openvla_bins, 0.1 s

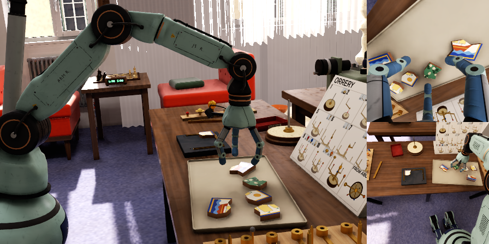R 150 97 1153, -1 97 23, 87 -11 49, 80, tips 0 -48 147, 42 24 147, -42 24 147. Base. Camera 1243, -6 -97 -25

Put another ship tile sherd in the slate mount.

131 133 109 128 123 127 145 128 128 128 128 128 128 128 128 128 128 128 128
